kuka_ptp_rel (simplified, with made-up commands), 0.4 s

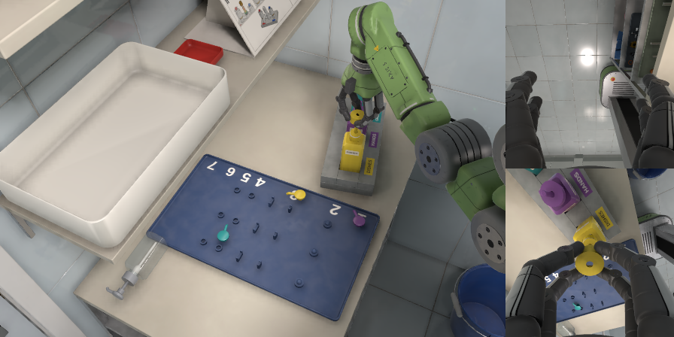R joints 39 -6 87 30 124 143 -75, 432 -485 1069, 0 0 -100, -94 34 0, 11, tips 18 -14 146, 18 13 146, -18 15 146, -18 -14 146. L joints 23 -18 88 40 55 -142 123, 468 360 1043, 0 0 -100, 0 -100 0, 126, tips 18 74 147, 18 -74 147, -18 -74 147, -18 74 147. Torso joints 822. Base. Camera 189 321 1873, 37 -52 -77, -86 -51 -7

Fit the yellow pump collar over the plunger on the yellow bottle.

R: PTP_REL {A1 0.03, A2 -0.93, A3 -3.41, A4 2.76, A5 2.37, A6 -3.16, A7 2.34}
R: GRIP(0.0)
R: SET_middle({middle_x 1.0, middle_y -0.1, middle_z 0.8})
R: SET_ring({ring_x 1.0, ring_y 0.1, ring_z -0.9})
